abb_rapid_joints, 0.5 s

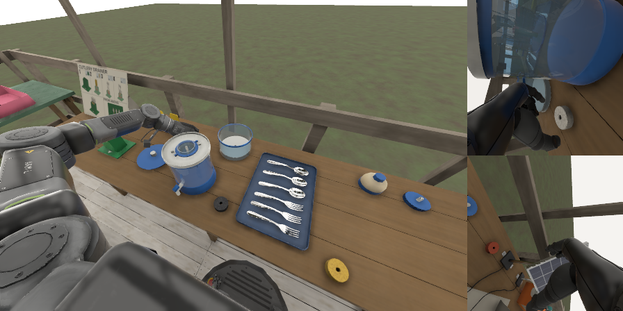R joints 97 81 -74 90 55 -71 -10, 498 -618 321, 7 -64 -76, 99 10 0, 96, tips 15 -12 123, 21 106 124, 4 106 125, -13 107 122, -28 104 102. L joints 76 73 -90 75 141 -53 -130, 514 431 72, 57 -4 -82, 8 100 0, 48, tips 15 -4 124, 15 -90 126, 6 -43 75, -10 -40 66, -21 -39 60. Torso joints 268. Base. Head 24 45. Camera 95 33 576, 60 29 -75, 40 -91 -2
T_ROB_R: MoveAbsJ [97.5,80.7,-74.1,90.2,54.8,-70.9,-10.4], vmax, fine, tool0;
T_ROB_R: g_MoveTo 96.0;
T_ROB_R: Set_thumb [15.0,-12.1,123.1];
T_ROB_R: Set_index [21.1,105.7,124.2];
T_ROB_R: Set_middle [4.0,106.3,125.3];
T_ROB_R: Set_ring [-12.5,106.7,121.6];
T_ROB_R: Set_little [-28.1,104.4,102.2];
T_ROB_L: MoveAbsJ [75.9,73.4,-89.9,75.0,140.6,-52.9,-130.2], vmax, fine, tool0;
T_ROB_L: g_MoveTo 48.2;
T_ROB_L: Set_thumb [15.3,-3.8,124.5];
T_ROB_L: Set_index [14.9,-90.4,125.6];
T_ROB_L: Set_middle [6.2,-43.4,74.6];
T_ROB_L: Set_ring [-9.7,-40.0,66.4];
T_ROB_L: Set_little [-21.5,-39.1,60.0];
Set_torso [268.0];
Set_base [0.0,0.0,0.0];
Set_head [23.9,45.0];

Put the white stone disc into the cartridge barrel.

T_ROB_R: Set_thumb [14.9,-12.0,123.1];
T_ROB_R: Set_index [21.1,105.6,124.3];
T_ROB_L: MoveAbsJ [71.9,70.1,-88.9,71.0,143.1,-52.1,-134.6], vmax, fine, tool0;
T_ROB_L: g_MoveTo 48.1;
T_ROB_L: Set_thumb [15.2,-3.5,124.5];
T_ROB_L: Set_index [14.9,-90.6,125.6];
T_ROB_L: Set_middle [6.2,-43.5,74.8];
T_ROB_L: Set_ring [-9.9,-40.0,66.0];
T_ROB_L: Set_little [-21.1,-38.4,59.5];
Set_base [0.1,0.1,0.0];
